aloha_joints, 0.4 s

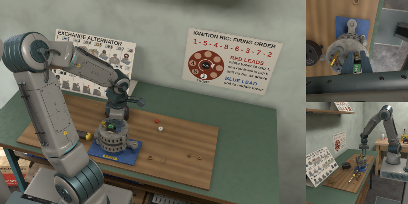R joints -67 26 -78 135 37 45 41, 390 -2 182, 0 0 -100, -98 -20 0, 15. Torso joints 590. Base. Camera -416 -314 1087, 73 17 -67, 26 -96 4
[-1.176, 0.454, -1.368, 2.362, 0.649, 0.791, 0.710, 0.13, 0.590, 0.000, 0.000, 0.000]

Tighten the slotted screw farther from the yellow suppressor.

[-1.141, 0.407, -1.312, 2.358, 0.591, 0.763, 0.555, 0.13, 0.590, 0.000, 0.000, 0.000]
